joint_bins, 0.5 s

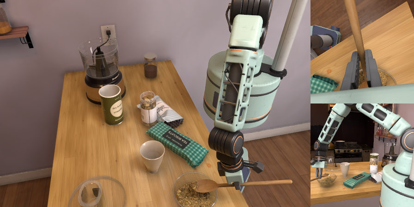R joints -10 53 4 96 24 39 56, 558 196 1091, -15 28 -95, 89 45 0, 11. Torso joints 427. Camera 1099 248 1841, -64 -45 -63, -56 83 -2

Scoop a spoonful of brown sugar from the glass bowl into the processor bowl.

171 149 157 105 149 178 95 1 128
